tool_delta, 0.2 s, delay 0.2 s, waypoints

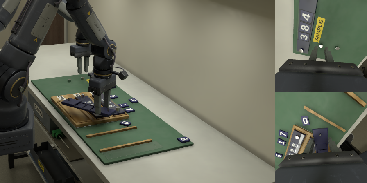R -92 645 1472, 0 100 -1, -47 0 -88, 48. L -216 670 1951, 0 100 0, -78 0 -63, 24. Base. Camera 726, 2 36 93, 100 -6 0

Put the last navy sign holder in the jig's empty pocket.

R421510511500499552490 L499501500500500499500 B500500500
